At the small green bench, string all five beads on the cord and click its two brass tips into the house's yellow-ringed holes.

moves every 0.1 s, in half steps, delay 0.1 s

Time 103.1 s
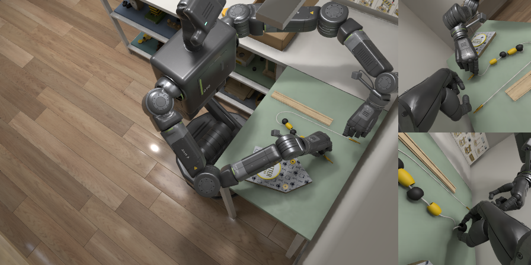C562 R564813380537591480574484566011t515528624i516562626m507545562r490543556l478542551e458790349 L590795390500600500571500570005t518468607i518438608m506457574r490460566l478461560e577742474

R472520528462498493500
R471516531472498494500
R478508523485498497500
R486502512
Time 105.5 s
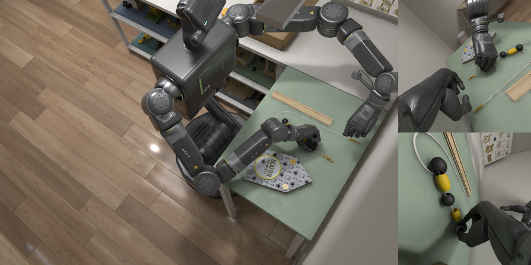C562 R558817386543579456571500570011t515527624i516562626m507545562r490543556l478542551e456794351 L590795390500600500571500570005t518468607i518438608m506457574r490460566l478461560e577742474

hold
hold
hold
hold
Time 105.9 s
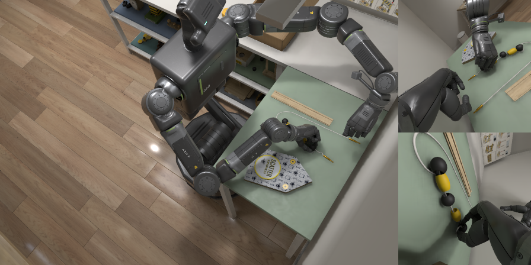C562 R558817386543579456571500570011t515527624i516562626m507545562r490543556l478542551e456794351 L590795390500600500571500570005t518468607i518438608m506457574r490460566l478461560e577742474

hold
hold
hold
hold
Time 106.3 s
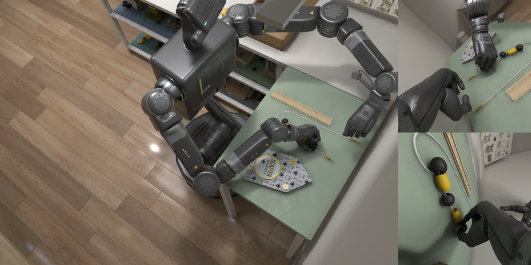C562 R558817386543579456571500570011t515527624i516562626m507545562r490543556l478542551e456794351 L590795390500600500571500570005t518468607i518438608m506457574r490460566l478461560e577742474

hold
hold
hold
hold
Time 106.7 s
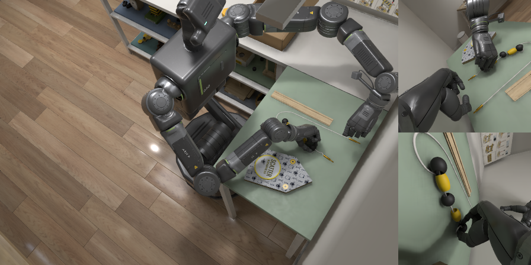C562 R558817386543579456571500570011t515527624i516562626m507545562r490543556l478542551e456794351 L590795390500600500571500570005t518468607i518438608m506457574r490460566l478461560e577742474

hold
hold
hold
hold
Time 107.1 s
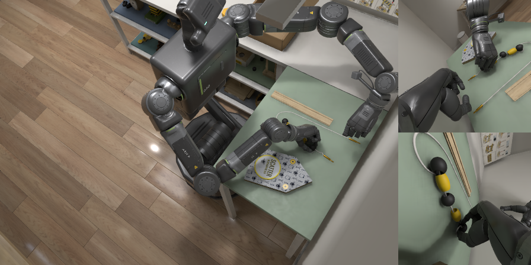C562 R558817386543579456571500570011t515527624i516562626m507545562r490543556l478542551e456794351 L590795390500600500571500570005t518468607i518438608m506457574r490460566l478461560e577742474

hold
hold
hold
hold
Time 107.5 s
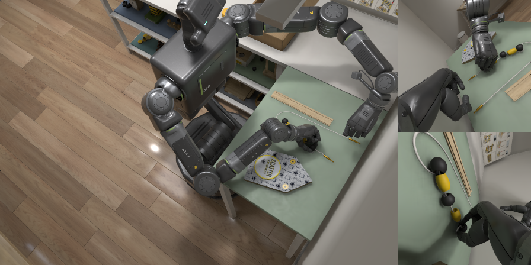C562 R558817386543579456571500570011t515527624i516562626m507545562r490543556l478542551e456794351 L590795390500600500571500570005t518468607i518438608m506457574r490460566l478461560e577742474

hold
hold
hold
hold
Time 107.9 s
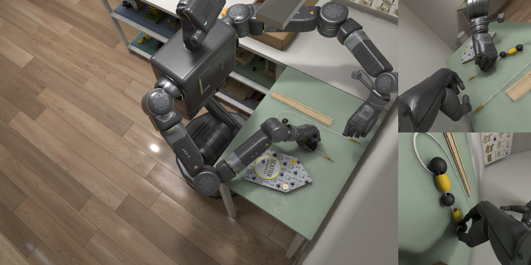C562 R558817386543579456571500570011t515527624i516562626m507545562r490543556l478542551e456794351 L590795390500600500571500570005t518468607i518438608m506457574r490460566l478461560e577742474

hold
hold
hold
hold
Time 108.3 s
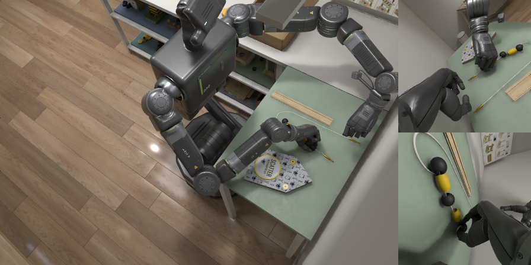C562 R558817386543579456571500570011t515527624i516562626m507545562r490543556l478542551e456794351 L590795390500600500571500570005t518468607i518438608m506457574r490460566l478461560e577742474

hold
hold
hold
hold
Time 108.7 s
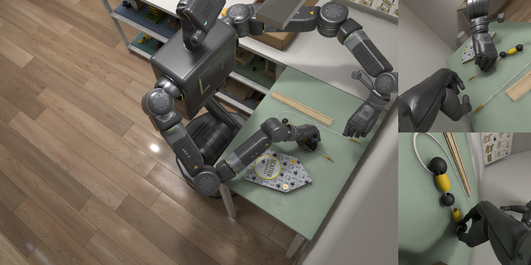C562 R558817386543579456571500570011t515527624i516562626m507545562r490543556l478542551e456794351 L590795390500600500571500570005t518468607i518438608m506457574r490460566l478461560e577742474

hold
hold
hold
hold
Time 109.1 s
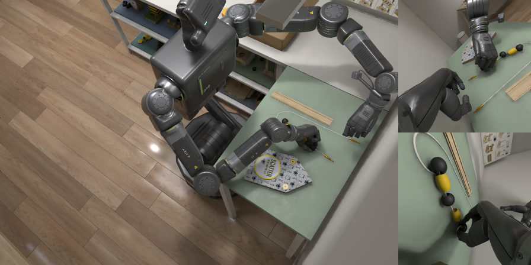C562 R558817386543579456571500570011t515527624i516562626m507545562r490543556l478542551e456794351 L590795390500600500571500570005t518468607i518438608m506457574r490460566l478461560e577742474

hold
hold
hold
hold
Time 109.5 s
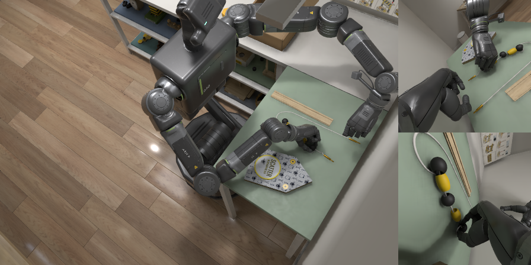C562 R558817386543579456571500570011t515527624i516562626m507545562r490543556l478542551e456794351 L590795390500600500571500570005t518468607i518438608m506457574r490460566l478461560e577742474

hold
hold
hold
hold
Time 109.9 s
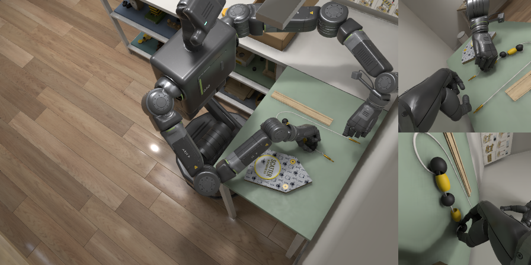C562 R558817386543579456571500570011t515527624i516562626m507545562r490543556l478542551e456794351 L590795390500600500571500570005t518468607i518438608m506457574r490460566l478461560e577742474

Rt501507499i501492498
Rt500502500i500497500
Rt500499500i500501500
Ri500501500
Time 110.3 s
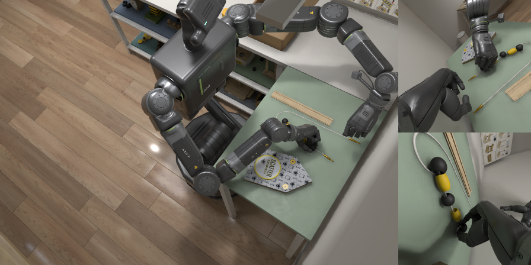C562 R558817386543579456571500570012t514527624i515562626m507545562r490543556l478542551e456794351 L590795390500600500571500570005t518468607i518438608m506457574r490460566l478461560e577742474

Rt500498500i500502500
Rt500498500i500502500
Rt501495500i500507500m500500502r500499501l500499501
Rt501494500i500508499r500499502l500500503
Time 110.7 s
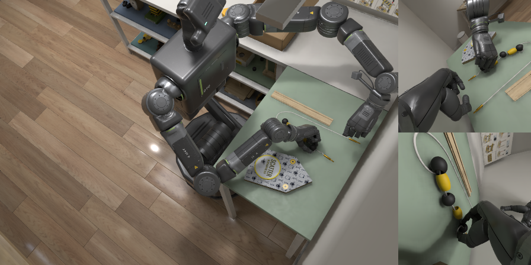C562 R558817386543579456571500570015t514525624i515565626m507545562r490543556l478542551e456794351 L590795390500600500571500570005t518468607i518438608m506457574r490460566l478461560e577742474

Rt501497500m500498507r500498506l500499504
Rm500498508r500499504l501498506
R497494499t500501500m499499508r500499507 L495498498
R497476499r500499505l500499502 L483506493
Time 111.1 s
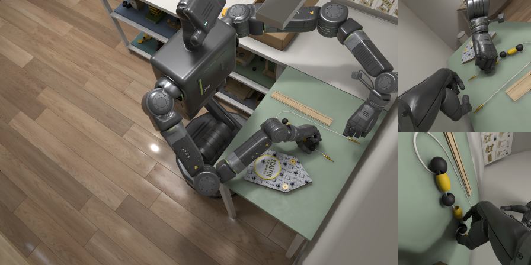C562 R558817386543579456571500570022t515520624i515573625m507543570r490541561l478540556e456794351 L590795390500600500571500570005t518468607i518438608m506457574r490460566l478461560e577742474

R496450500m500500503r500499503l500500502 L470514486
R493422499500494500500r500500502 L453528480
R481408494500488500500m500500501 L439538474
R449412477500478500500 L430548471501500502500e497514486
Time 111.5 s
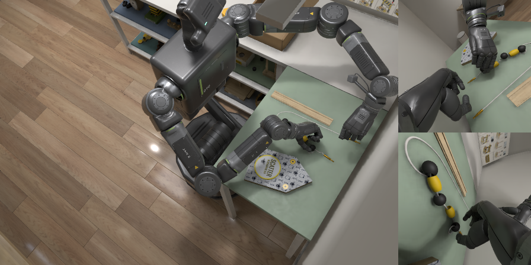C562 R558810386543579457571500571022t515521624i515573625m506543574r490540565l478540559e458791349 L585798388500600500571500570005t518468607i518438608m506457574r490460566l478461560e577743474

R416430461500472500500l501499501 L433548472
R390446447500468500500 L445546477
R383456446500466500500 L462538484
R384462448500466500500 L481522494
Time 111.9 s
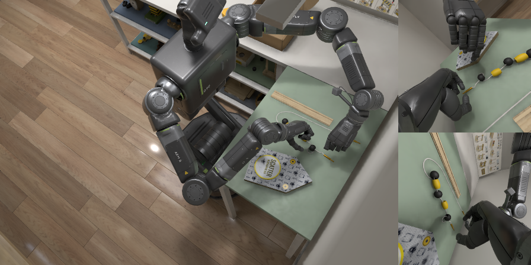C562 R545795380550579464558500582022t515521624i515573625m506543574r490540566l479539560e447783338 L573807383499600500571500570005t518468607i518438608m506457574r490460566l478461560e577746471

R386464447500466500500
R390470450500468500500
R399480454500470500500
R423502466501478502500
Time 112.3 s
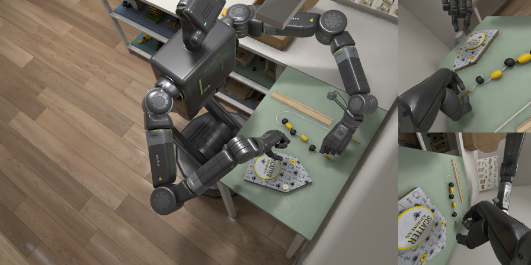C562 R523788371557578476539500592022t515521624i515573625m506543574r490540566l479539560e422775330 L571810382500600500571500570005t518468607i518438608m506457574r490460566l478461560e576748470

R451520476501486502500
R476522488501492502500
hold
hold
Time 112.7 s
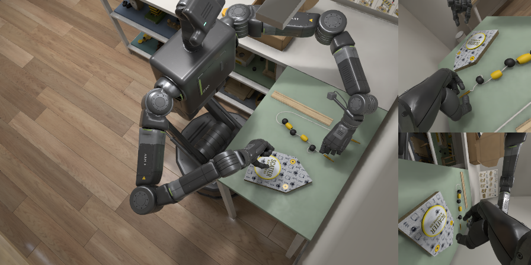C562 R512791365560579483527500596022t515521624i515573625m506543574r490540566l479539560e408772330 L571810382499600500571500570005t518468607i518438608m506457574r490460566l478461560e576748470

R499500503
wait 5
R499498503 L501498502
hold
L501498502
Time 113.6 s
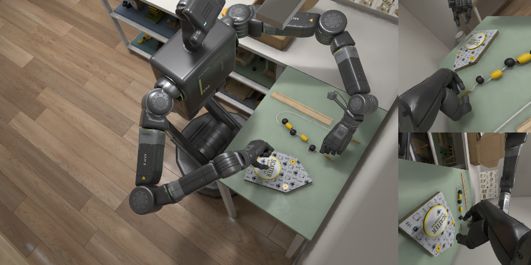C562 R512791366559579483527500596022t515521624i515573625m506543574r490540566l479539560e408773330 L571810382500600500571500570005t518468607i518438608m506457574r490460566l478461560e576748470

R501496502
hold
hold
R499498503 L489516497500494500500
L480534492499490498500
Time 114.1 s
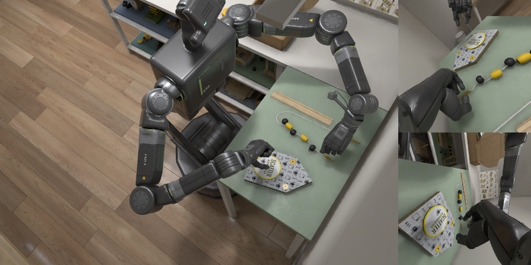C562 R512791366559579483527500596022t515521624i515573625m506543574r490540566l479539560e409773330 L571810382499600500571500570005t518468607i518438608m506457574r490460566l478461560e576748470

L475550491499488498500
L479548491499488498500
L484544495e497514490
L492532498500496500500
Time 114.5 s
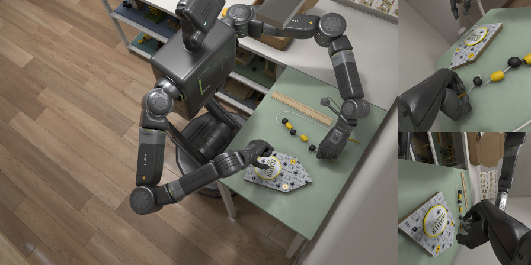C562 R512791366559579483527500596022t515521624i515573625m506543574r490540566l479539560e409773330 L567820380500600500565500576005t518468607i518438608m506457574r490460566l478461560e576752470

L496516500
L499506503
Li500500501
hold
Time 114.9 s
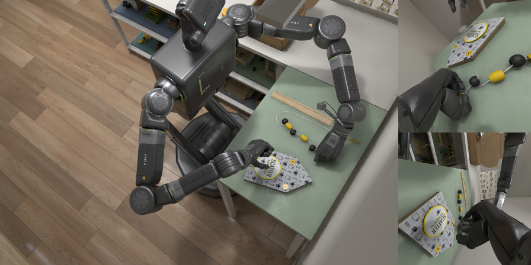C562 R512791366559579483527500596022t515521624i515573625m506543574r490540566l479539560e409773330 L567822379500600500565500576005t518468606i518438607m506457574r490460566l478461560e576752469

hold
Lt500496500i501504501
Li500504501
Lt500496500i500505500
Li500505500
hold
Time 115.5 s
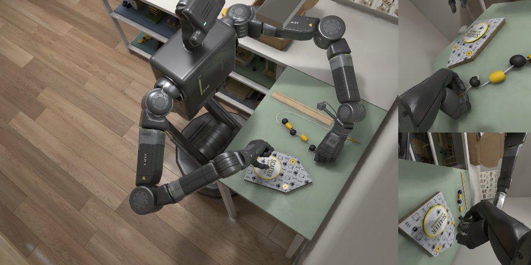C562 R512791366559579483527500596022t515521624i515573625m506543574r490540566l479539560e409773330 L566822379500600500565500576000t518464606i518442608m506457574r490460566l478461560e576752469

Lt500499500i501504501
Lt500498500i501504501
Lt500498500
Lt500496500i500504500
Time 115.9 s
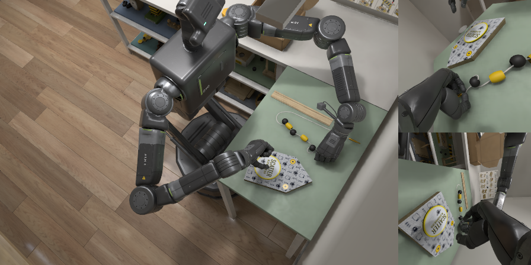C562 R512791366559579483527500596022t515521624i515573625m506543574r490540566l479539560e409773330 L566822379500600500565500576000t518462606i519446607m506457574r490460566l478461560e576752469

Lt500496500i500504500
Lt500496500i500504499
Lt500500499i500501500
Lt500497498i500503498r500500499
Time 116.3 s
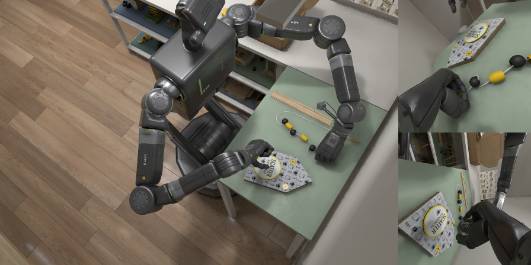C562 R512791366559579483527500596022t515521624i515573625m506543574r490540566l479539560e409773330 L566822379500600500565500576000t517460607i519448608m506457574r490460566l478461560e576752469

Lt501495497i501505497m500500497r500500497l501500497
L502498504
L501486502m500500497r500500497
L500470500m500500497r500500497l501499497
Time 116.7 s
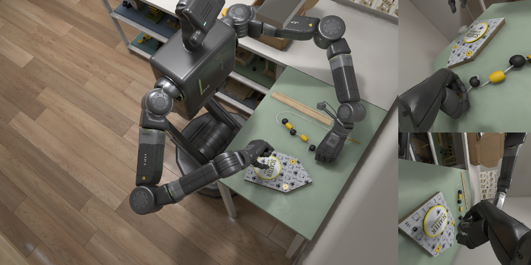C562 R512791366559579483527500596022t515521624i515573625m506543574r490540566l479539560e409773330 L566822379500600500565500576000t518461607i519449608m506457572r490460564l479461557e576752469

L498452496m500500497
L495438496500498500500m500500497r500500497
L489426492m500500497r500500497l500500498e501458502
L475422491500496500500m500500497l500500498e501452497
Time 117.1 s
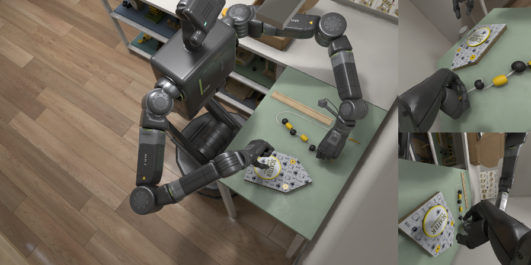C562 R512791366559579483527500596022t515521624i515573625m506543574r490540566l479539560e409773330 L566815378500600500565500576000t518461607i519449608m506457568r490460561l479460555e576749469

L457418487500494500500m500500497r500499497l500500498e498448496
L435432485500492500500m500500497l500499498e496452493
L419454484500490500500m500499498e493456488
L414482487500488500500m500499498r499499499
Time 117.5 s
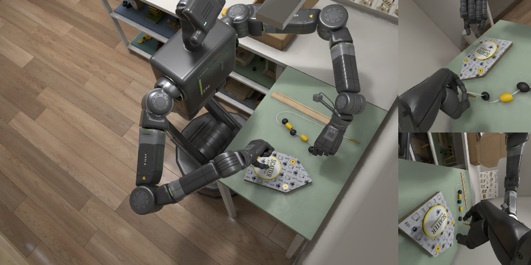C562 R512791366559579483527500596022t515521624i515573625m506543574r490540566l479539560e409772330 L557799375500600500561500579000t518461607i519449608m506456564r491459557l479460552e576737468

L418494487500490500500m500499499l500499499
L429504490500492500500r499498499
L442506492498494501500
L456506494
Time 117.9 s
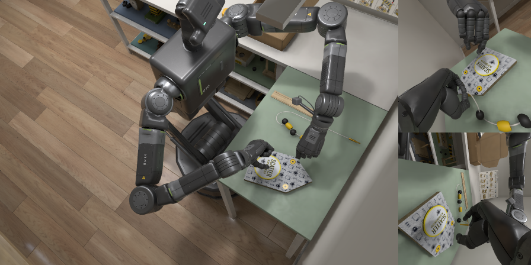C562 R512791366559579483527500596022t515521624i515573625m506543574r490540566l479539560e409772330 L542799373501600501556499583000t518461607i519449608m506455563r490458556l478459551e574733464

R499498503 L468504495498498501500
L480504497500498500500
hold
hold
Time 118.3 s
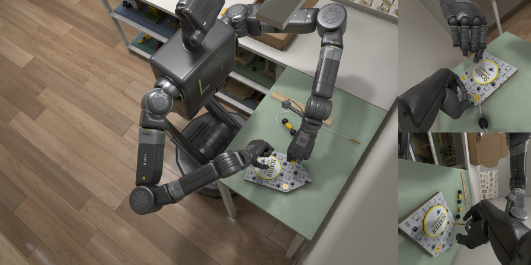C562 R512791366559579483527500596022t515521624i515573625m506543574r490540566l479539560e409772330 L537800371500600500554500584000t518461607i519449608m506455563r490457556l478458551e573732463

hold
hold
hold
hold
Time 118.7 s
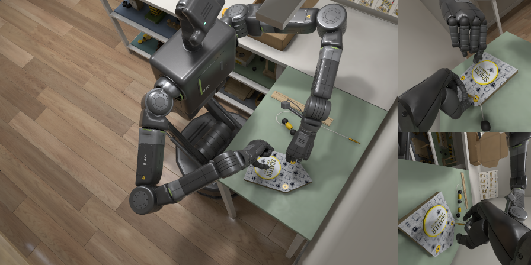C562 R512791366559579483527500596022t515521624i515573625m506543574r490540566l479539560e409772330 L536800371500600500554500584000t518461607i519449608m506455563r490457556l478458551e573732462

hold
hold
hold
hold
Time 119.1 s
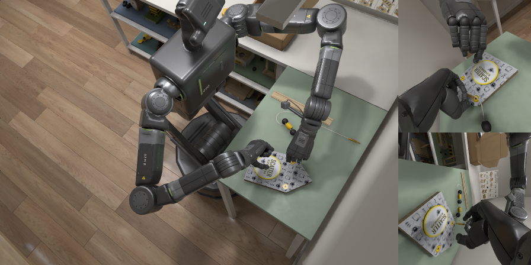C562 R512791366559579483527500596022t515521624i515573625m506543574r490540566l479539560e409772330 L536800371500600500554500584000t518461607i519449608m506455563r490457556l478458551e573732462

hold
hold
hold
hold
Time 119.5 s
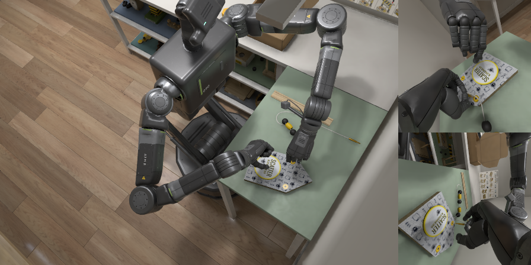C562 R512791366559579483527500596022t515521624i515573625m506543574r490540566l479539560e409772330 L537800371500600500554500584000t518461607i519449608m506455563r490457556l478458551e573732462

hold
L499500503e498494496
L501504502
L500508500
L500510500
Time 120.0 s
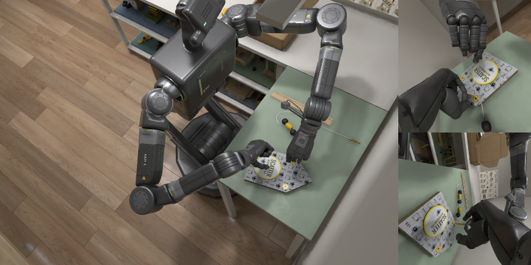C562 R512791366559579483527500596022t515521624i515573625m506543574r490540566l479539560e409773330 L537801371500600500554500584000t518461607i519449608m506455563r490457556l478458551e573731462

L501510502
L501510502
L501512502
L499512503
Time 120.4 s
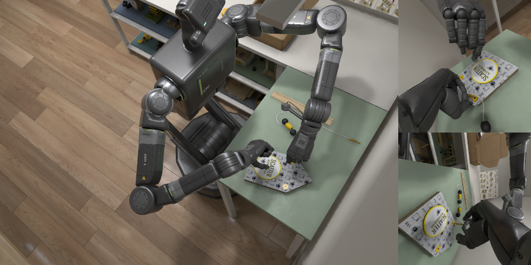C562 R512791366559579483527500596022t515521624i515573625m506543574r490540566l479539560e409773330 L537803371500600500554500584000t518461607i519449608m506455563r490457556l478458551e573733462

L499512503
L499514503
L499514503
L499514503
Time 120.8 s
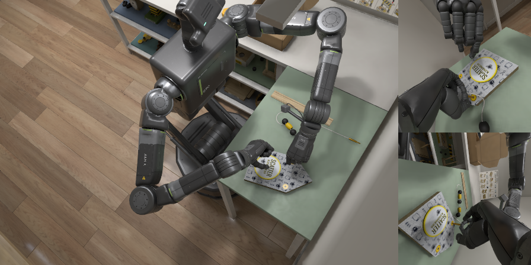C562 R512791366559579483527500596022t515521624i515573625m506543574r490540566l479539560e409773330 L537806371500600500554500584000t518461607i519449608m506455563r490457556l478458551e573734461

L499512503
L499512503
L501508502
hold
